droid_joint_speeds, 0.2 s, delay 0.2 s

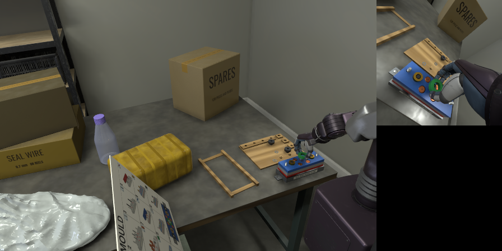R joints 121 53 -122 128 63 -59 75, 466 -143 87, 0 0 -100, 99 15 0, 27, tips 13 18 104, 20 57 105, 4 58 105, -9 36 47, -18 36 43. Torso joints 481. Base. Camera -256 405 741, 84 -14 -52, -20 -98 -7

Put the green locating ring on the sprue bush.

[-0.03, -0.05, 0.00, 0.03, -0.10, -0.08, 0.12, 0.86, 0.000, 0.000, 0.000, 0.000, 0.000, 0.000, 0.000, 0.000, 0.000, 0.000, 0.000, 0.000, 0.000, 0.000, 0.000, 0.000, 0.000, 0.000, 0.00]
